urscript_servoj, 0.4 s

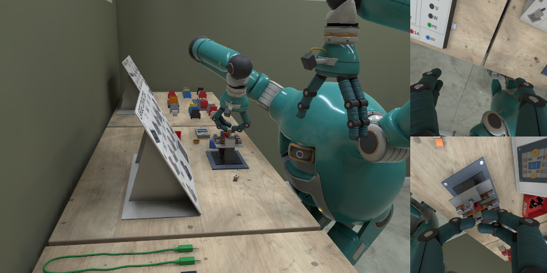R joints 149 58 -87 122 128 -102 135, 332 -132 120, -11 -36 -93, 74 -65 16, 6, tips 0 -14 130, 12 13 131, -12 5 129. L joints 35 140 22 96 -38 104 -59, 374 315 275, 0 0 -100, 0 -100 0, 126, tips 0 75 145, 12 -74 147, -12 -74 147. Torso joints 346. Base. Camera 862 768 443, -42 -85 -32, -90 43 3
servoj([2.5985, 1.0176, -1.5159, 2.1360, 2.2412, -1.7856, 2.3601]) # right
rq_move(243) # right
set_thumb([0.000, -0.014, 0.130]) # right
set_index([0.012, 0.013, 0.131]) # right
set_middle([-0.012, 0.005, 0.129]) # right
servoj([0.6150, 2.4416, 0.3925, 1.6794, -0.6609, 1.8159, -1.0250]) # left
rq_move(0) # left
set_thumb([0.000, 0.075, 0.145]) # left
set_index([0.012, -0.074, 0.147]) # left
set_middle([-0.012, -0.074, 0.147]) # left
set_torso([0.346])
set_base([0.000, 0.000, 0.0000])

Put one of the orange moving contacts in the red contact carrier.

servoj([2.5850, 1.0157, -1.5220, 2.1477, 2.2258, -1.7709, 2.3669]) # right
rq_move(255) # right
set_thumb([0.000, -0.011, 0.128]) # right
set_index([0.012, 0.008, 0.129]) # right
set_middle([-0.012, 0.006, 0.129]) # right
